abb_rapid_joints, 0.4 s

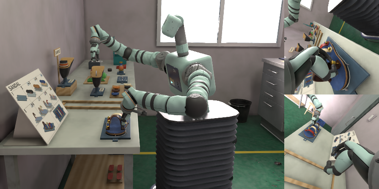R joints 77 74 -26 88 149 -113 15, 525 -274 278, -9 4 -99, 46 89 0, 12, tips 15 22 90, 15 57 92, 5 37 62. L joints 49 76 -41 120 119 -62 -50, 456 191 43, 33 -8 -94, 24 97 0, 3, tips 15 -28 90, 15 -49 91, 6 -37 57. Torso joints 165. Base. Camera 685 1435 548, -24 -93 -27, -97 25 1
T_ROB_R: MoveAbsJ [77.3,74.3,-26.0,88.5,148.6,-112.6,14.8], vmax, fine, tool0;
T_ROB_R: g_MoveTo 11.6;
T_ROB_R: Set_thumb [14.5,22.4,90.0];
T_ROB_R: Set_index [14.6,56.7,91.8];
T_ROB_R: Set_middle [5.4,36.5,62.2];
T_ROB_L: MoveAbsJ [49.4,76.4,-40.6,119.7,118.6,-62.1,-50.0], vmax, fine, tool0;
T_ROB_L: g_MoveTo 2.6;
T_ROB_L: Set_thumb [14.7,-27.8,89.9];
T_ROB_L: Set_index [15.3,-49.0,91.1];
T_ROB_L: Set_middle [5.5,-37.0,57.1];
Set_torso [164.7];
Set_base [0.0,0.0,0.0];

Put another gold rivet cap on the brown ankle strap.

T_ROB_R: MoveAbsJ [77.4,74.1,-26.1,88.1,148.6,-112.7,14.7], vmax, fine, tool0;
T_ROB_R: g_MoveTo 12.1;
T_ROB_R: Set_thumb [14.6,22.4,90.0];
T_ROB_R: Set_index [14.8,56.9,91.2];
T_ROB_R: Set_middle [5.4,36.6,61.9];
T_ROB_L: MoveAbsJ [48.9,75.3,-41.2,118.6,117.5,-61.8,-50.5], vmax, fine, tool0;
T_ROB_L: g_MoveTo 0.3;
T_ROB_L: Set_thumb [14.8,-29.4,89.1];
T_ROB_L: Set_index [15.2,-47.2,90.3];
T_ROB_L: Set_middle [5.5,-37.0,58.1];
Set_base [0.0,-0.1,0.0];
